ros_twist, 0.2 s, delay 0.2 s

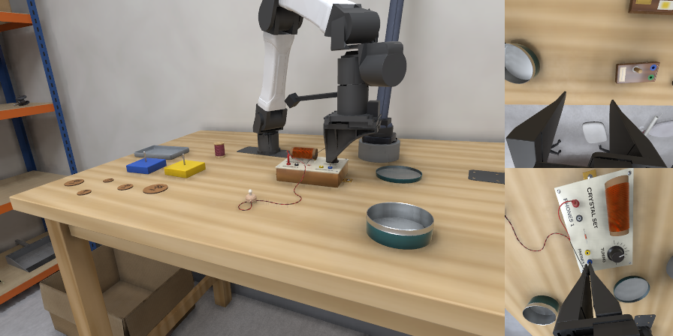R 229 -44 882, 0 1 -100, -99 -12 0, 3. L 399 297 932, -1 -1 -100, 8 100 -1, 75. Camera 846 196 1077, -77 -55 -31, -56 82 -7

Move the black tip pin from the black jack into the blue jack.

right_twist: {linear: {x: -0.008, y: -0.006, z: -0.003}, angular: {x: 0.01, y: 0.00, z: -0.05}}
right_gripper: {position: 0.000}
left_twist: {linear: {x: 0.000, y: 0.000, z: 0.000}, angular: {x: 0.00, y: 0.00, z: 0.00}}
left_gripper: {position: 0.075}
